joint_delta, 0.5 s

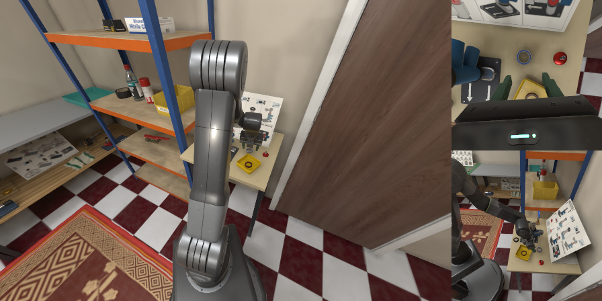R joints 29 33 94 0 33 1, 497 -320 76, 30 -17 -94, -50 -87 0, 62. Torso joints 393. Base. Camera -81 -30 624, 72 -19 -67, -25 -97 0

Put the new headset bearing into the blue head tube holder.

R493572418496503501500 B500500500
